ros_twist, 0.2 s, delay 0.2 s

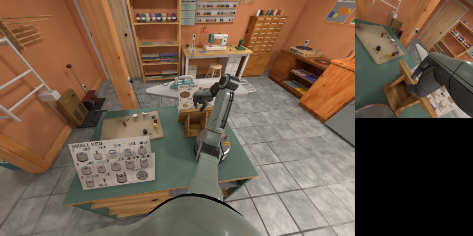R 712 115 313, 2 3 -100, 51 86 4, 9, tips 20 36 149, 21 76 150, 8 52 89, -13 49 79. Base. Head 21 45. Camera 106 29 817, 66 25 -71, 36 -93 0

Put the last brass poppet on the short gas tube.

twist: {linear: {x: -0.005, y: 0.211, z: 0.060}, angular: {x: -0.02, y: -0.01, z: 0.67}}
gripper: {position: 0.009}
thumb: {thumb_x: 0.000, thumb_y: 0.000, thumb_z: 0.000}
index: {index_x: 0.000, index_y: 0.000, index_z: 0.000}
middle: {middle_x: 0.000, middle_y: 0.000, middle_z: 0.000}
ring: {ring_x: 0.000, ring_y: 0.000, ring_z: 0.000}
cmd_vel: {linear: {x: 0.000, y: 0.000}, angular: {z: 0.00}}
head: {pan: 0.00, tilt: 0.00}
